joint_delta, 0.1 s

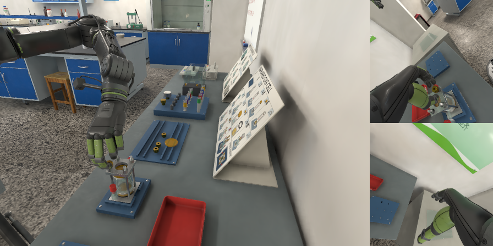R joints 117 37 -77 95 82 -98 56, 502 -147 423, 0 0 -100, 100 0 0, 96, tips 15 -12 123, 21 106 124, 4 106 125, -13 107 122, -28 104 102. L joints 108 69 -118 110 119 -42 -50, 445 236 141, 13 -5 -99, -30 95 -8, 25, tips 15 -27 124, 24 -67 125, 6 -67 125, -10 -40 66, -22 -39 59. Torso joints 453. Base. Camera 787 -55 467, -38 79 -48, 90 44 1

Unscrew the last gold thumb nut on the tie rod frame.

R500500500499500500500500 L432446574390636345230499t500500500i500499500m500499500r500500500l500500500 B500500500
